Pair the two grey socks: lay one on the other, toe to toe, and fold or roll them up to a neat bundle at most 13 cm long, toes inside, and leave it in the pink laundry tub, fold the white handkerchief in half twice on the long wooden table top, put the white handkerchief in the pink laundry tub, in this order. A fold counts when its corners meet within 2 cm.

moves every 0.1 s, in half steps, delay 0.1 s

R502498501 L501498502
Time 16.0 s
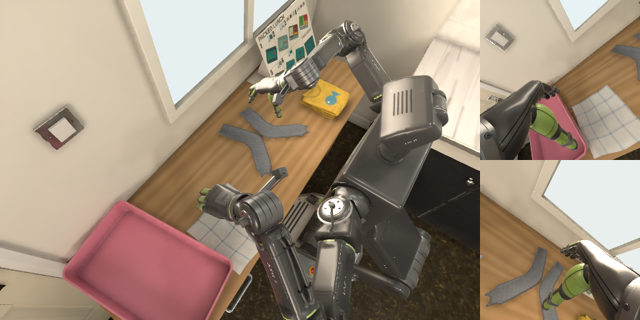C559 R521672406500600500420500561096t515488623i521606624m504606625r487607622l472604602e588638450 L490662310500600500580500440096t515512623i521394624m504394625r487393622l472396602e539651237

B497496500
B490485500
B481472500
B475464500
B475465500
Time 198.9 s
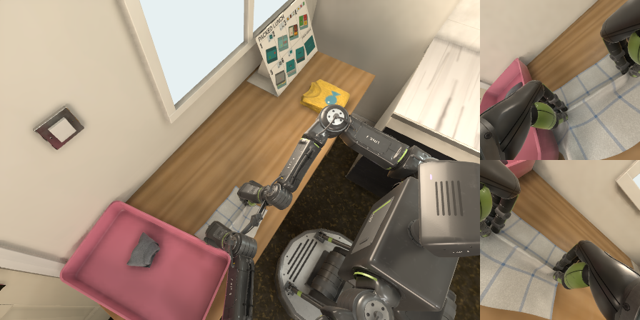C559 R506735341500600500420500560000t514539625i520551626m504551626r487547621l472549609e573665383 L482735309500600500580500440000t516463625i522449626m503452626r488453622l474451609e501671219

R496510493 L496512493t502474489i498516493m502507496
R499506496 L497506495t502471487i497517492m502508495
Lt502469486i496518492
Lt502471488i497517493
Lt503469486i497519492
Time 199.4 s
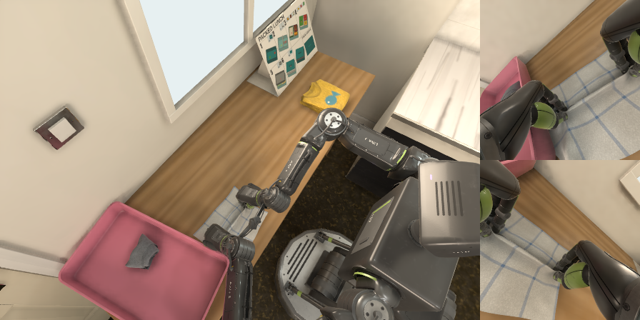C559 R505737340500600500420500560000t514539625i520551626m504551626r487547621l472549609e572667382 L481738308500600500580500440000t516462625i521449626m502454625r488453622l474451609e501672218

hold
Lt502468485
Li496517492
Lt501480491i497507497m501500498r499492501l497495501
Lt499503498i499489501m501484501r498482502l497480502
Lt499519499i500479500m500473501r499475500l499476501
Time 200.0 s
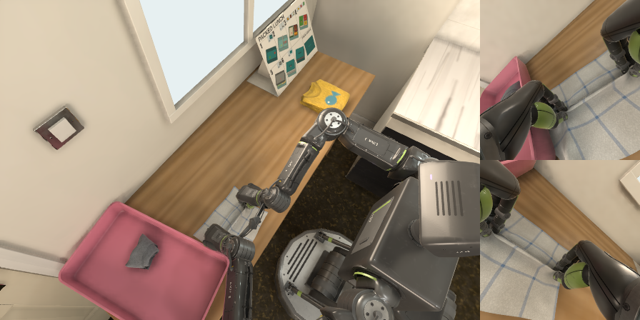C559 R505737340500600500420500560000t514539625i520551626m504551626r487547621l472549609e572667382 L481738308500600500580500440000t516462625i521449626m502453625r487452622l473450610e501672218

L502498501t499524500i499476499m501475500r500478500l500480499
Lt500519501i499483499m501484499r502488499l502488498
Lt500507500m501494499r501494499l501493498
Li500499500m501499500
Ll500499500
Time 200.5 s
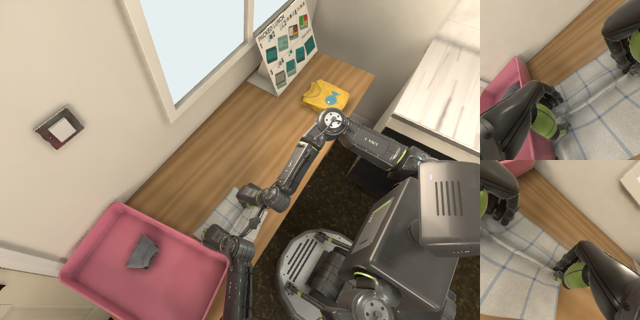C559 R505737340500600500420500560000t514539625i520551626m504551626r487547621l472549609e572667382 L481738308500600500580500440044t515483624i521424625m504423625r487424622l473423609e501672218

hold
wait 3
L502494501
L502488501
L504476501
L507460504
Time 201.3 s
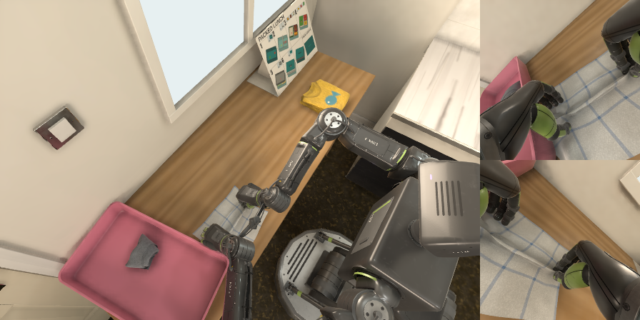C559 R505737340500600500420500560000t514539625i520551626m504551626r487547621l472549609e572667382 L481737308500600500580500440044t515483624i521424625m504424625r487423622l473422609e501672217

L509440505e502476499
L508428502e504470499
L507420498
L505422491500506500500
L499436483500522500500
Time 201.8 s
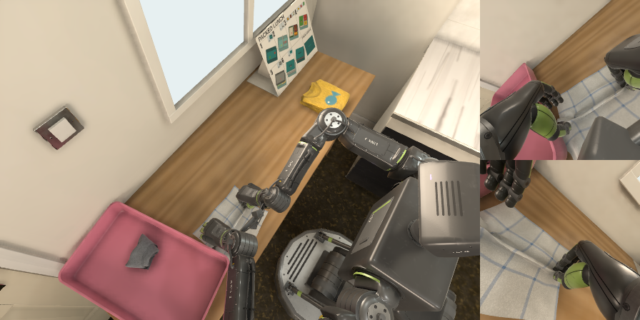C559 R505737340500600500420500560000t514539625i520551626m504551626r487547621l472549609e572667382 L482721308500600501580500440044t515483624i521424625m504424625r487423622l473422609e502666216

L497458476498540499500
L495478474500554500500
L497490476500560500500
L496496478500562500500
L496496480500564500500
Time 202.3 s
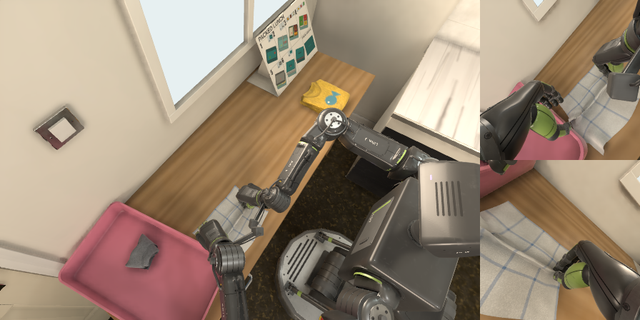C559 R505737340500600500420500560000t514539625i520551626m504551626r487547621l472549609e572667382 L481711302501600500552500414044t515483624i521424625m504424625r487423622l473422609e508667207

L496496478502564501500
L497496476501562502500
L497496476501560502500e496496507
L496496480500558500500
L497496482500552500500
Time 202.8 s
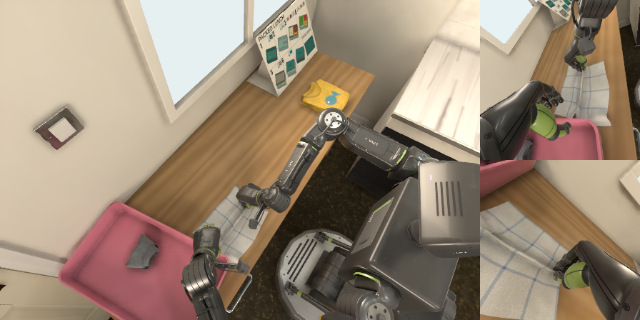C559 R505737340500600500420500560000t514539625i520551626m504551626r487547621l472549609e572667382 L479711296500600500496500400044t515483624i521424625m504424625r487423622l473422609e509669205

L498498485500544500500
L500498487500534500500
L501498490499526502500
L500498494499514502500
L501496498500504500500
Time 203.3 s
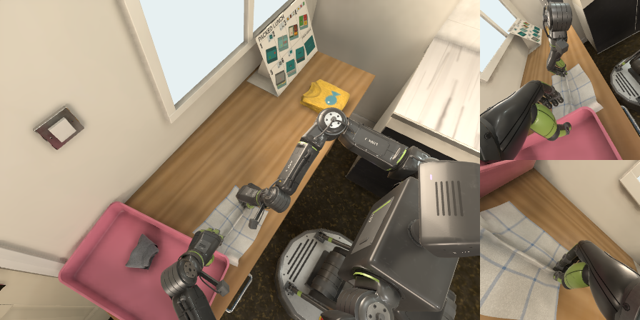C559 R505737340500600500420500560000t514539625i520551626m504551626r487547621l472549609e572666382 L478711292500600500460500409044t515483624i521424625m504424625r487423622l473422609e506669209

hold
hold
L503516505
L500534508
L500546506
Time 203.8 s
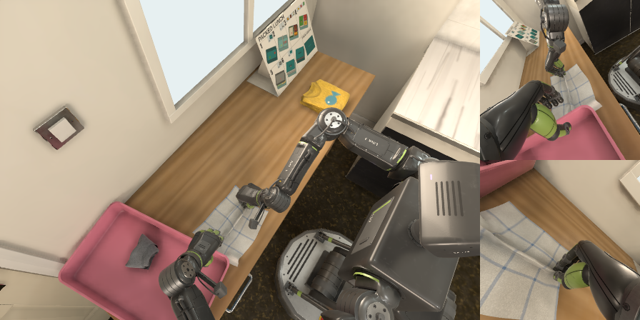C559 R505737340500600500420500560000t514539625i520551626m504551626r487547621l472549609e572666382 L478712292500600500458500409044t515483624i521424625m504424625r487423622l473422609e506669210

L498550506
L501550504
L501546502e499506502
L502536501
L502524501
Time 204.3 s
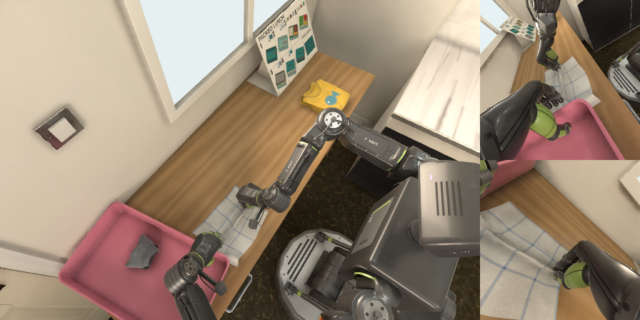C559 R505737340500600500420500560000t514539625i520551626m504551626r487547621l472549609e572667382 L477726293500600500458500409044t515483624i521424625m504424625r487423622l473422609e505672211

L504514501
hold
R502498501
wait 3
Lt500495500i500505500m500505500r500505500l500505500
hold
